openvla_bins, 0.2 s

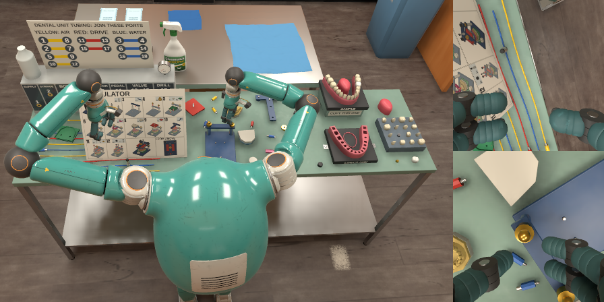R 17 -144 1669, -6 59 80, -44 71 -55, 25, tips 0 -22 145, 12 20 146, -12 21 147. L -424 -70 1357, -6 59 81, -25 77 -58, 32, tips 0 25 129, 12 -24 130, -12 -24 130. Base. Camera 1387, 6 -59 -81

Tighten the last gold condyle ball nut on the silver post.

122 128 127 133 81 64 53 128 128 128 128 129 129 128 128 128 128 128 128 128 128 128 64 128 128 128 128 128 128 128 128 128 128 128 128
